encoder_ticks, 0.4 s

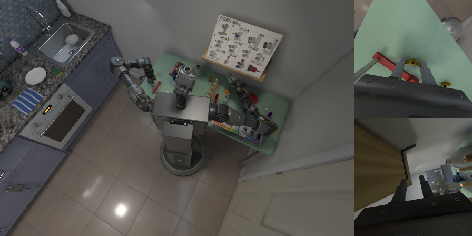R joints -13 70 -14 126 17 17 -23, 474 -315 235, 70 67 25, 9 26 -96, 34. L joints 100 49 -121 115 -66 -4 74, 449 349 19, 0 0 -100, 98 19 0, 39. Torso joints 746. Base. Camera -454 -101 1489, 37 10 -92, 16 -99 -5
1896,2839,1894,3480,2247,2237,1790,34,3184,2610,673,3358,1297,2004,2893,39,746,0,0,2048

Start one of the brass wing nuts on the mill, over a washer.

1895,2839,1895,3480,2248,2237,1790,34,3211,2617,684,3374,1274,2025,2904,29,746,0,0,2048
